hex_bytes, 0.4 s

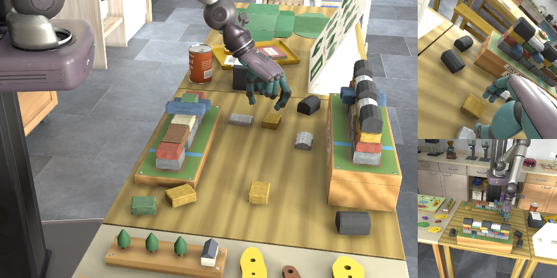R 137 563 1172, -1 100 0, 95 1 -32, 48, tips 15 16 124, 24 78 126, 6 78 125, -10 41 65, -21 40 59. Base. Camera 627, 0 49 87, 100 0 0

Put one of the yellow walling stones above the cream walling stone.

83385086B8047FE80F7FC8008008008008008008008008008007F380A800800800800800800
